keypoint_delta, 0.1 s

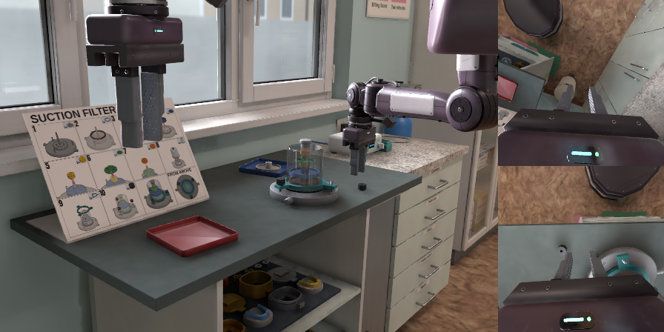R 308 363 1379, 0 100 0, -61 0 -79, 32. L -114 104 542, 0 100 0, -37 0 -93, 30. Base. Camera 438, 0 25 97, 100 -1 0

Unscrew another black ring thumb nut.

R470496457514501484488501513 L500500500 B500500500
